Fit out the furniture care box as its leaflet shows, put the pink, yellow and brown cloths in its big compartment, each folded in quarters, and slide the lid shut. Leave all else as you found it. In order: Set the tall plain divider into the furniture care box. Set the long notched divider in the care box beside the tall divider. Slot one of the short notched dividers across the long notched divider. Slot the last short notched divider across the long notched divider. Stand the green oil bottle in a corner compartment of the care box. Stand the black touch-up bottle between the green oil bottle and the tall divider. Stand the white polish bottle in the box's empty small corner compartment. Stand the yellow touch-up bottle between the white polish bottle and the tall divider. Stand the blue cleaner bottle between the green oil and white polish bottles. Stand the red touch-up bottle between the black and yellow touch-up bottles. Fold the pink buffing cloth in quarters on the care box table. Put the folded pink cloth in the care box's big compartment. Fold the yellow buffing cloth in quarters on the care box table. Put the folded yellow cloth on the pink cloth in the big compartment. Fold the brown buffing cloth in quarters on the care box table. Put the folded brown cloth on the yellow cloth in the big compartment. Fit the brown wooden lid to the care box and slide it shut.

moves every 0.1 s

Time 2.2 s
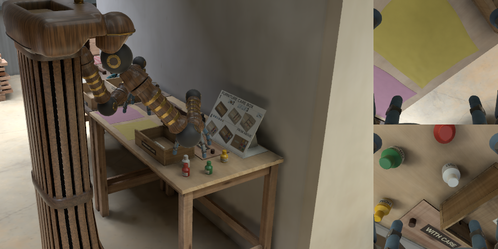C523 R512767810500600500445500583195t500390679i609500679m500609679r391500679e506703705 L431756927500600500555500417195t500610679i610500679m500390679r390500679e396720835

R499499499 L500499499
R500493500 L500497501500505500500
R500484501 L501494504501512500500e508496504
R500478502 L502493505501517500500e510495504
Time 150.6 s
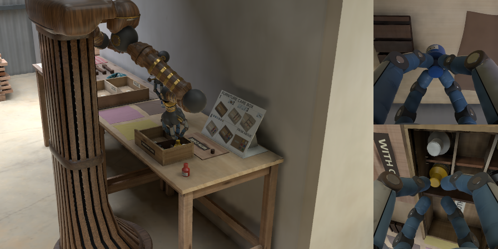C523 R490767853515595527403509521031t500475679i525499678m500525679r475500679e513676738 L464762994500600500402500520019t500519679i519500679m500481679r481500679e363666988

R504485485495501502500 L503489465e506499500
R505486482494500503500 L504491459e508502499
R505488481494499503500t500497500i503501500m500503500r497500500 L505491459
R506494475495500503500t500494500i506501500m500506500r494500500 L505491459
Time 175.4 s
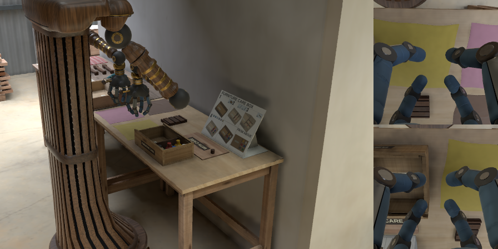C523 R430752899500600500520500598049t500466679i535500679m500535679r466500679e493701816 L397752944500600500402500520050t500535679i535500678m500465679r465500678e324647999

B501550499
B501553499
B501555500
B501557500
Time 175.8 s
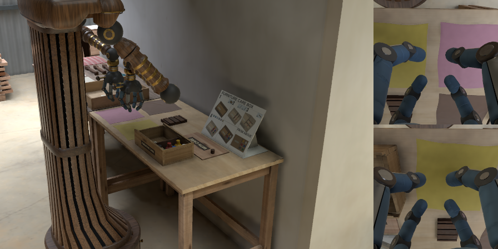C523 R418752918500600499520500598049t500466679i535500679m500535679r466500679e481701835 L385752964500600500402500520050t500535679i535500678m500465679r465500678e312647999

B501558500
B500558500
B500557500
B501555500
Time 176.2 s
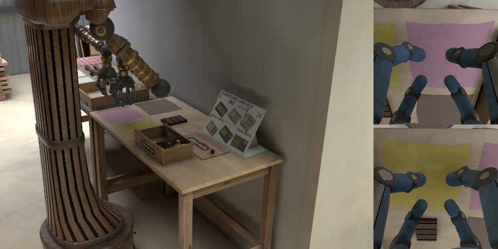C523 R404752940500600499520500598049t500466679i535500679m500535679r466500679e467701856 L371752985500600500402500520050t500535679i535500678m500465679r465500678e298647999

B501552500
B501548500
B500544500
B500539500
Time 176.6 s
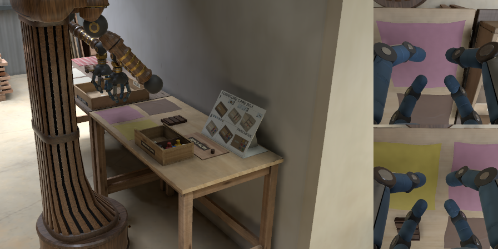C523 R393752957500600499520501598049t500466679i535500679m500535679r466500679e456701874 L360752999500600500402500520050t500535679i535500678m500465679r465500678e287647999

B500533500
B501526500
B500519500
B500512499
